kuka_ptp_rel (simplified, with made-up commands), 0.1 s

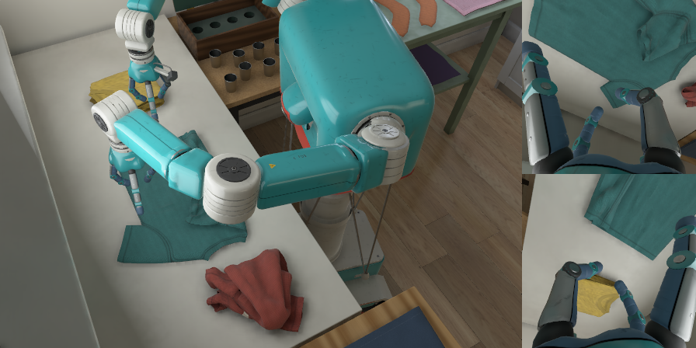R joints 110 53 -97 97 112 -76 61, 479 -167 940, 0 0 -100, 100 0 0, 29, tips 0 -21 123, 96 0 108, 0 21 123, -96 0 108. L joints 99 35 -79 73 -79 89 -122, 541 99 935, 1 0 -100, -100 0 -1, 29, tips 0 21 123, 97 0 108, 0 -21 123, -96 0 109. Torso joints 356. Base. Camera 431 798 1799, -15 -59 -79, -97 24 1

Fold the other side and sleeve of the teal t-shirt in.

R: PTP_REL {A1 -0.20, A2 -0.96, A3 0.08, A4 -0.75, A5 -0.30, A6 0.11, A7 -0.25}
R: GRIP(28.4)
L: PTP_REL {A1 -0.42, A2 0.68, A3 -0.03, A4 0.76, A5 -0.28, A6 -0.41, A7 -0.52}
L: GRIP(28.7)
SET_base({forward 0.9, left 0.0, turn_left -0.09})
